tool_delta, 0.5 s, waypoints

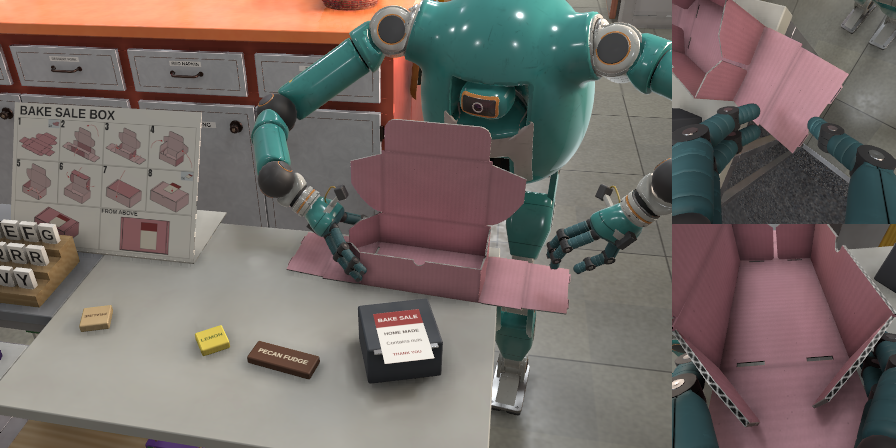R 33 812 1122, 78 54 -32, -35 -5 -93, 126, tips 0 -77 143, 12 81 142, -12 77 144. L 377 767 1002, -55 81 22, 84 51 20, 45, tips 0 32 146, 12 -31 147, -12 -31 147. Base. Camera 1600, -3 55 83, 100 5 0

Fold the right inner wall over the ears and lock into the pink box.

R495499503500500501498t500524506i500488505m500472507 L493520506500497551501t500500499i500501500m500500499 B500500500
